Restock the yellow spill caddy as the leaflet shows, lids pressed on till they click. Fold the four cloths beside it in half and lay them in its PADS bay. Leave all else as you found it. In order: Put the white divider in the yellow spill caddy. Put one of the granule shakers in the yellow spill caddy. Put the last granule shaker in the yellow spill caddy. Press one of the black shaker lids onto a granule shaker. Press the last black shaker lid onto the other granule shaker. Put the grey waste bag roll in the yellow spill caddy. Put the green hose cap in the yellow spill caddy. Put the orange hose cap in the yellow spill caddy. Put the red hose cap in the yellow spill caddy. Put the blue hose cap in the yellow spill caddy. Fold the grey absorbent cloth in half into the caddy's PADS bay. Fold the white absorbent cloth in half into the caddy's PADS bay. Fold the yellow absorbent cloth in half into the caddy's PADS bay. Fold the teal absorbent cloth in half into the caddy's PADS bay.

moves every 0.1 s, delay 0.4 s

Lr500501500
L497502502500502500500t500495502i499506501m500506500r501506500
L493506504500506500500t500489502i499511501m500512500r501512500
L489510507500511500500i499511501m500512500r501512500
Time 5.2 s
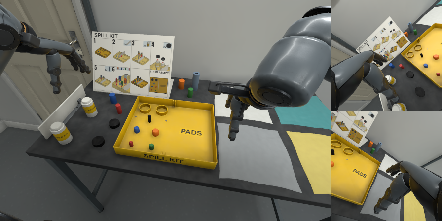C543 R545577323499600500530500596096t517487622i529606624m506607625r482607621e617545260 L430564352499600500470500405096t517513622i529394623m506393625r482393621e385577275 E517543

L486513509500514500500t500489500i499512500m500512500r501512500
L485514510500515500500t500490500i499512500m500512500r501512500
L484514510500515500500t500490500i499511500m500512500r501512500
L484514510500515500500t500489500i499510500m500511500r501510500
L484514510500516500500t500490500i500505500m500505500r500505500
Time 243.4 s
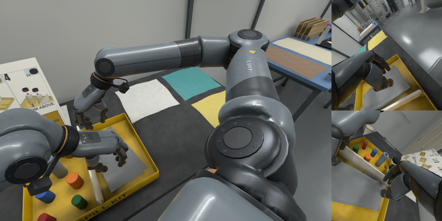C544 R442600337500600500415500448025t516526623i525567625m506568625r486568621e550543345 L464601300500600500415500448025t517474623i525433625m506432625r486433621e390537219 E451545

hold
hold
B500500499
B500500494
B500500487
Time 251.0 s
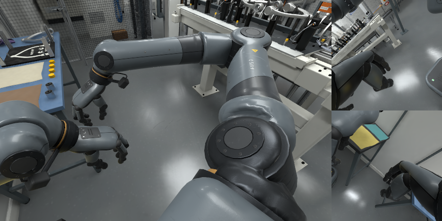C544 R442597337500600500415500448025t516526623i525567625m506568625r486568621e550542345 L464599300500600500415500448025t517474623i525433625m506432625r486433621e390535219 E451545

R500500500500499500500 B500500577
B500500580
B500500582
B500500584
R500499499 B500500584
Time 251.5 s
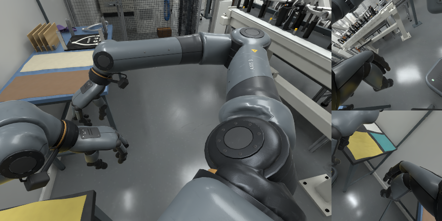C544 R442598337500600500415500448025t516526623i525567625m506568625r486568621e550542345 L464598300500600500415500448025t517474623i525433625m506432625r486433621e390535219 E451545

B500500585
B500500584
B500500583
B500500582
B500500580
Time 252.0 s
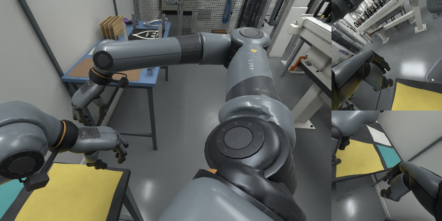C544 R442598337500600500415500447025t516526623i525567625m506568625r486568621e550542345 L464599300500600500415500448025t517474623i525433625m506432625r486433621e390536219 E451545

B500500578
B500500574
B500500571
B500500567
B500500563
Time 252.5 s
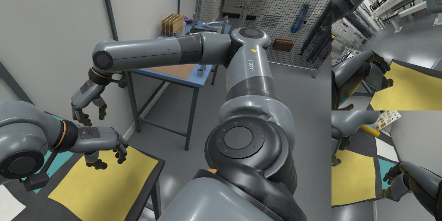C544 R442597337500600500415500447025t516526623i525567625m506568625r486568621e550542345 L464599300500600500415500448025t517474623i525433625m506432625r486433621e390536219 E451545

B500500558
B500500552
R501500500 L501500500 B500500547
B500500541
B500500535
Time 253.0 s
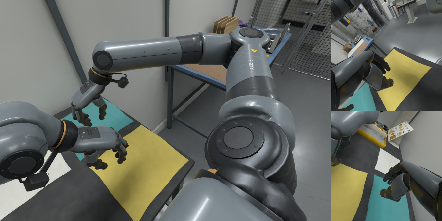C544 R442597337500600500415500447025t516526623i525567625m506568625r486568621e550542345 L464599300500600500415500448025t517474623i525433625m506432625r486433621e390536219 E451545

L501499500 B500500529
R501500501 B500500523
R501500501500501500500 B500500517
B500500510
R501500500 L501500501
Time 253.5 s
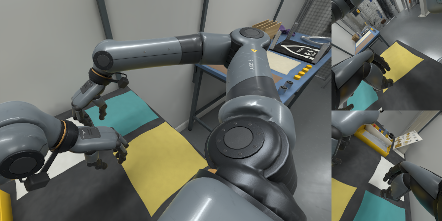C544 R442597337500600500415500447025t516526623i525567625m506568625r486568621e550542345 L464599300500600500415500448025t517474623i525433625m506432625r486433621e390536219 E451545

hold
hold
hold
L500500499
hold
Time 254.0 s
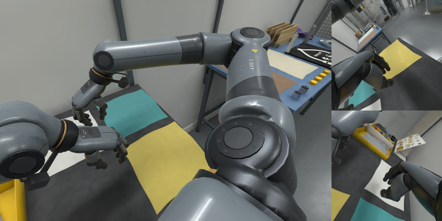C544 R442598337500600500415500448025t516526623i525567625m506568625r486568621e550542345 L465598300500600500415500448025t517474623i525433625m506432625r486433621e390536219 E451545

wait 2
E510500
E535501
E568502
E599502
E618503
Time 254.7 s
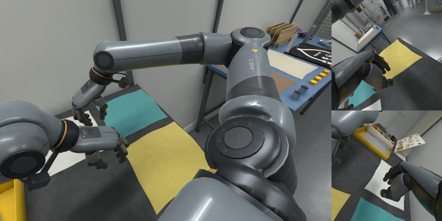C544 R442598337500600500415500448025t516526623i525567625m506568625r486568621e550542345 L465598300500600500415500448025t517474623i525433625m506432625r486433621e390535219 E451545

E621503
E605503
E574502
hold
hold
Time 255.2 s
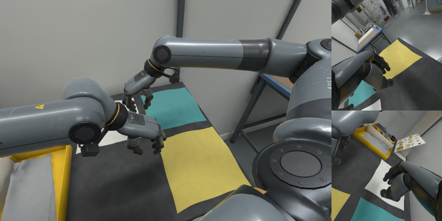C545 R486597351500600500402500483025t516526623i525567625m506568625r486568621e589542319 L493598308500600500401500483025t517474623i525433625m506432625r486433621e394535260 E473545

hold
hold
hold
hold
hold
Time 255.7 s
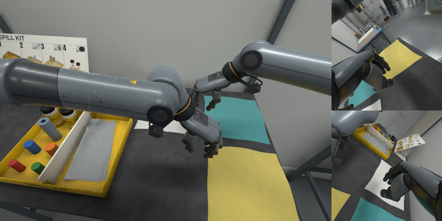C546 R534597347500600500402500521025t516526623i525567625m506568625r486568621e617542279 L524598305500600500402500522025t517474623i525433625m506432625r486433621e414535298 E495546

R496502507t500494500i501505500m500505500r499506500 L497502507t500506500i501494500m500495500r499494500
R493504515t500490500i501510500m500510500r499510500 L493504514t500510500i501490500m500490500r499490500
R489507523500499500500 L490506522500499500500
R486508527 L488507526
R486508528500499501500 L487508527500499500500
R486508527 L487507527
R487508527 L487508526500499500500e497505499
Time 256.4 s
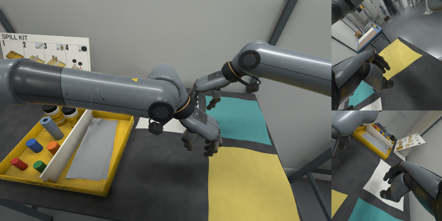C546 R533598350500600500402500522034t516522624i526572625m506572625r485573621e616543282 L523599308500600500402500522035t517479623i526427625m506428625r485427621e414536299 E495546

R487507528501499500500 L488508526
R486507528 L488508526500499500500
R486508528e475506520 L487507526500499500500
R486508528501499501500e473505520 L487507527
R486508527 L488508526500499500500
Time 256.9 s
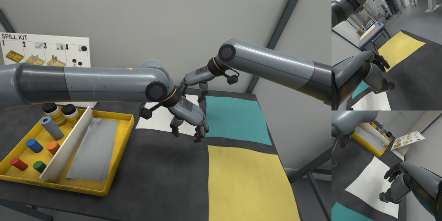C546 R525603365499600499402500520044t516516623i526577625m506578625r485577621e606551294 L516603323500600500402500520045t517484623i526423625m506422625r485423621e411541298 E495546

R487509527 L488508526500498500500
R488509527500499500500 L488509525
R488513524 L489514522e505506503
R489518520501500500500 L490518519
R491523517 L492522515
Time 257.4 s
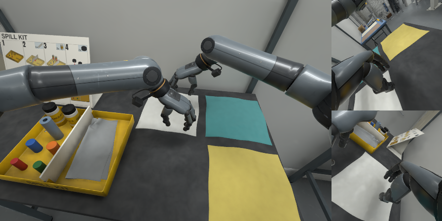C546 R518607381498600500402498518044t516516623i526577625m506578625r485577621e591555305 L510607337500600499402500519045t517484623i526423625m506422625r485423621e412545299 E495546

R493525514 L494524512
R495520510 L495519510
R497513507 L496513506
R498506503 L498505502
L500501500
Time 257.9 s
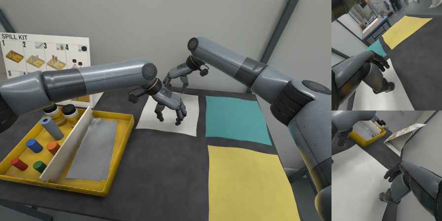C546 R511616393498600500401498517044t516516623i526577625m506578625r485577621e573560312 L504616349500600499402500518045t517484623i526423625m506422625r485423621e415551300 E495546

hold
hold
R501500500 L500500500
R502503500 L499503500
R503507499 L498507500
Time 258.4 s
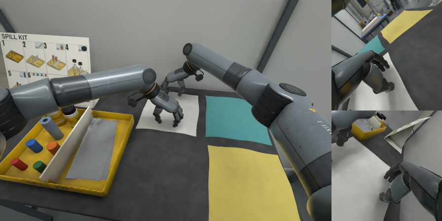C546 R510623396498600500401498517044t516516623i526577625m506578625r485577621e566562313 L502623352500600500402500517045t517484623i526423625m506422625r485423621e416555300 E495546

R503509499 L498509501
R504508500 L498508502
R502506500 L499506501
R501504499 L500504500
R500504499t500499500 L500504499
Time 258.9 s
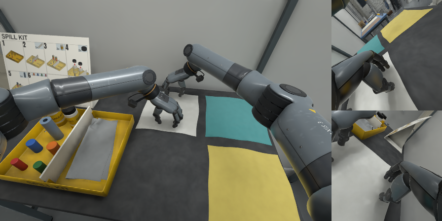C546 R510624396498600500401498517044t516516623i526577625m506578625r485577621e566563313 L502624352500600500402500517045t517484623i526423625m506422625r485423621e416556300 E495546

Rt501499500
hold
Rt502499501 Li500499500
hold
Lt500500501
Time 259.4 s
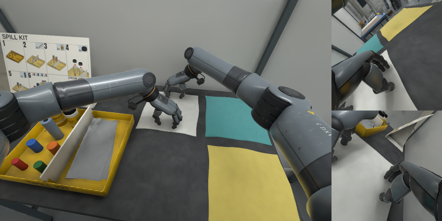C545 R511627397498600501401498517044t515516623i526577625m506578625r485577621e566564314 L501626353500600500402500517045t517484623i526423625m506422625r485423621e417557301 E495546

hold
Rt503499500 Li500499500
hold
L499505500500500500500
Li500499500
hold
R500504500499500500500t503499500 L500504500
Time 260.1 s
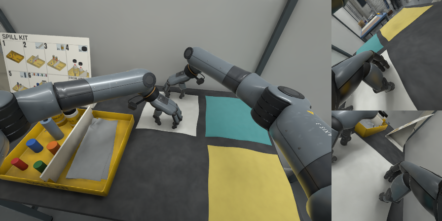C545 R511626397499600501401499517045t516516624i526577625m506578625r485577621e566564314 L501626353500600500402500517045t517484624i526423625m506422625r485423621e416557301 E495546

R500505500499500498500 L500504500500500501500
R500504500499500497500 L500504500500500502500t500500499
R500504500 L500504500500500502500
R500504500499500499500
Rt498500500
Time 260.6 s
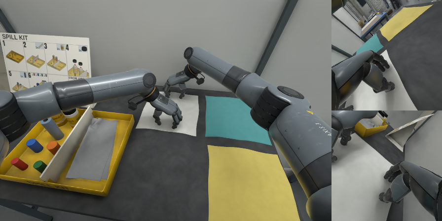C545 R511626397499600501401499517045t516516623i526577625m506578625r485577621e565564314 L501626353500600501402500517045t517484624i526423625m506422625r485423621e416557301 E495546

R501505500 L499504500
Ri500501500
Li500498500
Li500498501
hold
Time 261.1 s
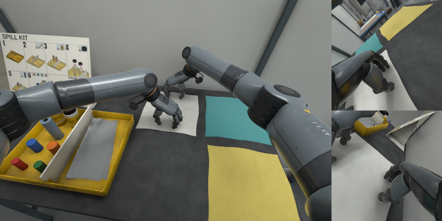C545 R511626397501600500401502517045t518515623i526577625m506578625r485577621e563563314 L502626353498600501402498517045t517484623i526423624m506423624r485423621e417557301 E495546

hold
Ri500501500
R501505500500500500500t500501500 L499505500499500500500
R501505500500500501500 L499504500
Rt499501500
L500504500
L500505500i500498500
R500504500
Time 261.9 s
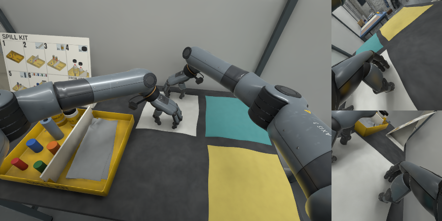C545 R511627397501600500401501517045t517516623i526578625m506578625r485577621e564564314 L501626353499600500401499517045t517484623i526423625m506422625r485423621e417557301 E495546

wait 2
Rt500505500i500495500m500495500r500495500 Lt500495500i500504500m500505500r500506500
R501505500 Li500505500
Rm500495500r500495500 L499504500m500505500r500506500
Rt500505500i500495500m500495500r500494500 Lt500497500i500505500m500505500r501506500
Rt500505500i500495500m500495500r501494500 Lt500497501i499505500m500505500r501506500
R500504501i500495500m500495500r501494500 Li500503500m500505500r501506500
Rt500501500i499494500m500494500r501494500 Lt500496500i500501500m500505500r501506500
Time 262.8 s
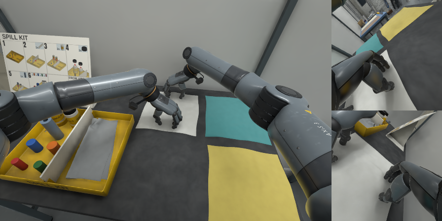C545 R511627397501600500401500517042t517516624i526575625m506575625r485574621e564564314 L502626353499600500401499517040t517481623i526424625m506425625r485427621e417557301 E495546

Ri499494500m500494500r501494500 Lt500495500m500505500r501506500
Ri499494500m500494500r501494500 Lt500495500m500505500r501506500
R500505500i499493500m500494500r501494500 Lt500495500m500505500r501506499
Ri499492500m500494500r501494500 Lt500495500m500505500r501506499
Ri500496499m500494500r501494499 Lt500495500m500505500r501506500
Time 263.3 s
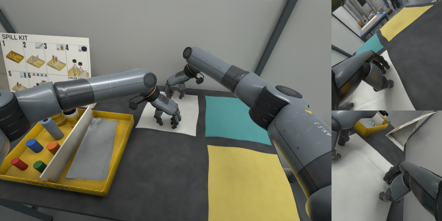C545 R511626397501600500401501517035t517518624i526570625m506568625r486565621e564564314 L502626353499600500401499517032t517477624i526425625m506433625r486436621e417557301 E495546

Rm500494500r501494499 Lt500495500m500505500
Rm500494500r501494500 L499505500t500495500i500502500m500505500r500505500
Rm500494499 Lt500495500m500505500r501506500
Rt501509499i500496499m500497498r500501500 Lt500495500m500505500
Rt502522496i499490497m500494497 Lt500494500m500505500
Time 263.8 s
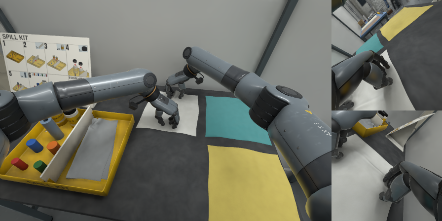C545 R511626397500600500401500517028t517518624i525565626m506559625r487556621e565564314 L502626353499600500401499517021t517469624i526423625m506441625r487445621e417557301 E495546

Rt503533491i499484495m500492496r500502500 Lt500494500m500506500
Rt503534489i499484494m500491496r500499500 Lt500493500
Rt503522491i499488496m500492497r500497500 L498504500t500492499
Ri499489496m500492498r500496500 Lt501490497i499506499m500503499r499493500
R501503501t503519492i499488495m500491497r500496500 L500504500500500500500t502478491i499514497m500507496r499494500
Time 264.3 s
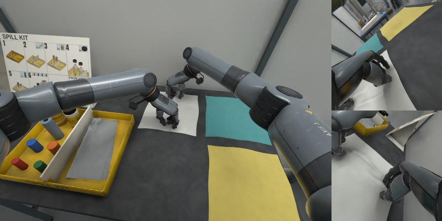C545 R512627397501600500401501517018t517522623i525560624m506553624r487552621e565564314 L502626353499600500401499517010t517463624i526424625m506448625r487452621e417557301 E495546

R501504501t503521491i499487494m500490496 L499504500t504470485i498521495m500510494
Rt503522491i499486495m500490496 L498504501t504470484i498519495m500510494
Lt502480488
Rt503523490i499485494 L499504501t502486491
Rt503524489i499485493 L500504501i499511497
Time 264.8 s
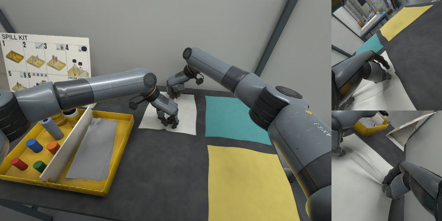C545 R511627396500600500401500517000t518538620i524553622m506548623r487549621e564564314 L502626353499600500401499517000t518455623i526427625m506452625r487448621e416557301 E495546

Rt503525489i499484493
hold
L500505501
hold
R501505501t503526488
hold
L500504501
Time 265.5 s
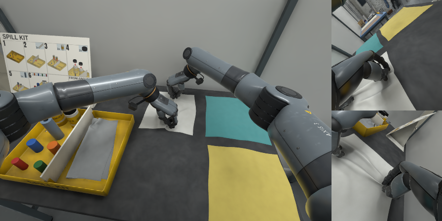C545 R511627397500600500401500517000t517538621i524551624m506547624r487548621e564564314 L501627353499600500401499517000t519440617i525434623m506457622r487446621e417557301 E495546

hold
hold
hold
R501504501
hold
hold
R501505501
hold
L500505501
hold
L500504501
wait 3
L500505501
R502504501
L500504501
R501505501
Ri499484492
hold
hold
Lt501492495i499509497m500501499r500498500
Lt499513504i500501500m500490502r499490500
L500504501500500500500t498533507i501491501m500472505r498479500
L500504501500500499500t498539507i501487501m500463505r498483500
Lt499539505i501484501m500470503r499487500
Lt499530500i501487501m500480500r499489499
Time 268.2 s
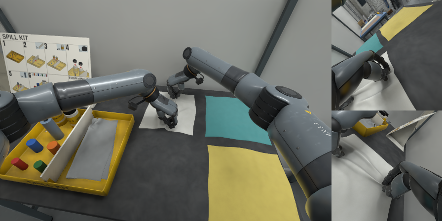C545 R511627397500600500401500517000t517538622i524551624m506547624r487548621e564564314 L501627353499600500401499517000t519440617i525434623m506457621r487445621e417558301 E495546

Lt499525499i501491500m500486499r499493500
Lt499521499m500488500r500497500
Li500496500m500492500
Lt500494500i500503500m500502500r500504500
Lt501475499i499511500m500509500
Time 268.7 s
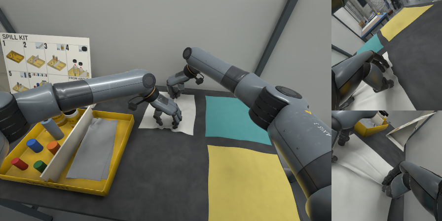C545 R511627397500600500401500517000t517538622i524551624m506547624r487548621e564564314 L502627353501600501401500517043t517482623i527420624m506424624r485422621e416558301 E495546

L499503501t503462494i499518498m500513499
Lt503465493i499518497
Lt502480494i499516497m500510499r500505500
L499503501t498524505i501488502m500494502r500497500
Li502482503m500492502
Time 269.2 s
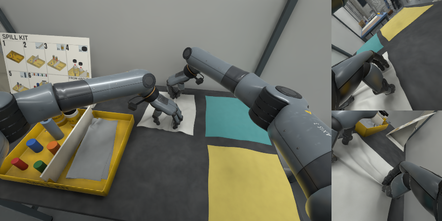C545 R511627397500600500401500517000t517538622i524551624m506547624r487548621e564564314 L502627353500600500401500517044t517482623i526422624m506421624r485424621e416558301 E495546

L499503501i502478502m500489502
Lt499513501i502482501m500492501
Lt500510501i501487501
Lt499510500i501491500
Lt499510501i501492500
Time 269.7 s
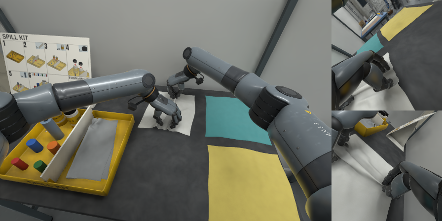C545 R511627397500600500401500517000t517538622i524551624m506547624r487548621e565564314 L501627353501600501401501517036t517477623i526426624m506423624r485422621e416558301 E495546

hold
L501505500i500496500
Li500501500m500500501
Li500502500
Lt500503500i500504500
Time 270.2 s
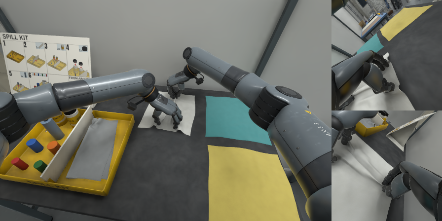C545 R511627397500600500401500517000t517538622i524551624m506547624r487548621e565564314 L501626353501600500401501517053t517486623i527414625m506418625r485421621e416558301 E495546

Li500505500m500500501
Li499505500m500501500
Lt500502500i500505500
L498504501t500501500i500505500
hold
Lt501500500i500504500
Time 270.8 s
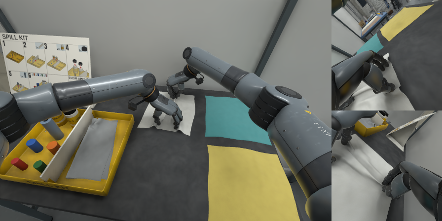C545 R511627397500600500401500517000t517538622i524551624m506547624r487548621e564564314 L502626353501600501401500517053t517488624i527417625m506420625r485421621e416558301 E495546

L498505501i500504500
Lt501499499i500504499
hold
L499504501i500504499
Lt500498500m500502500
L499504501
Li500499501
L499505501i500498501m500503500
Lt500498501
Li500497500
L499504501t500497500
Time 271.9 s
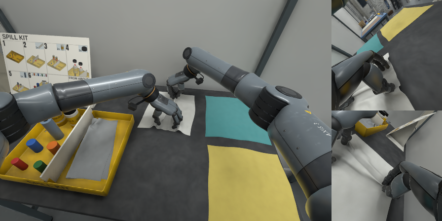C545 R511627397500600500401500517000t517538622i524551624m506547624r487548621e564564314 L502627353501600501401501517049t517487623i526424624m506420625r485421621e416558301 E495546

Lt500498500i500497500
hold
Li500497500
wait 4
Li500499501m500501499
hold
hold
